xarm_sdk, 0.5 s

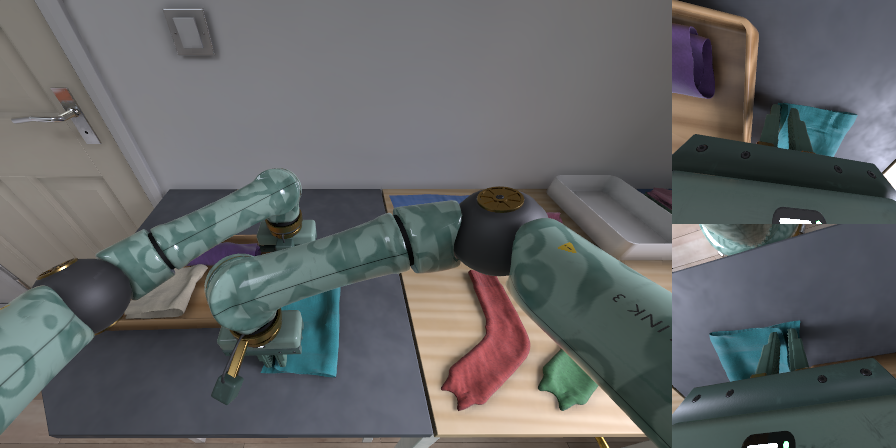R 383 103 19, 2 -3 -100, -1 100 -3, 13. L 586 93 19, 2 -3 -100, -1 -100 3, 13. Base. Head 0 42. Camera 193 0 500, 74 0 -67, 0 -100 0
right.set_servo_cartesian([382.7, 103.0, 19.3, -178.1, 0.9, -179.2])
right.set_gripper_position(102)
left.set_servo_cartesian([586.2, 93.2, 18.6, 178.1, -1.1, -0.5])
left.set_gripper_position(101)
base.move(0.0, 0.0, 0.0)
head.move(-0.1, 42.0)

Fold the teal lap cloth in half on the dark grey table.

right.set_servo_cartesian([382.3, 114.9, 19.0, -179.9, 1.1, -179.3])
left.set_servo_cartesian([586.7, 104.6, 18.2, 179.9, 0.2, -0.5])
base.move(0.0, 0.1, 0.0)
